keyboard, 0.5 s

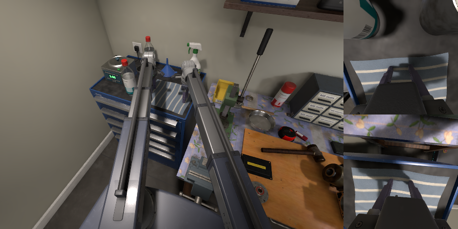R 89 694 712, 0 100 0, -38 0 -92, 42. L -131 695 803, -1 100 0, 39 0 92, 42. Camera 758, 0 77 64, 100 0 0

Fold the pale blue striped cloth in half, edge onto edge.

R> d1 f1 w1 x10 L> d1 f1 w1 x10
